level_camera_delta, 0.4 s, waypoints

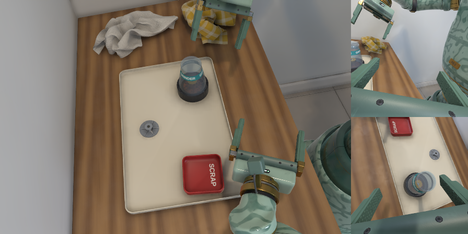R 51 576 590, -29 80 -52, -94 -35 -2, 110. L 143 584 321, 29 8 95, 96 0 -29, 110. Base. Camera 766, -8 84 53, 100 9 0

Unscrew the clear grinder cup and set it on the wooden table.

R475509492522495491500 L440529565487477499500
